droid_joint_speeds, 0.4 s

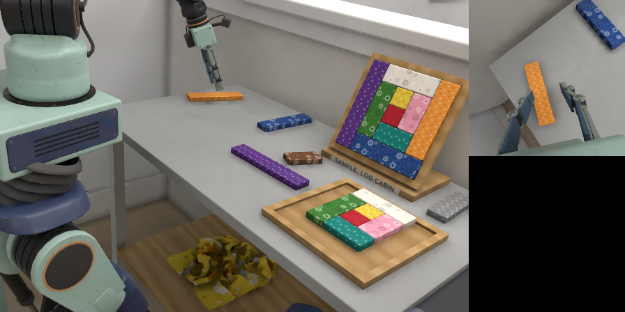R joints -49 82 -67 58 -122 -58 36, 710 195 72, 28 -21 -94, -58 -81 1, 64. Torso joints 383. Base. Camera -396 -717 521, 72 53 -44, 62 -78 8

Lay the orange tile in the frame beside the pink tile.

[0.05, 0.06, -0.01, -0.24, -0.03, -0.07, 0.08, 0.53, 0.000, 0.000, 0.000, 0.000]
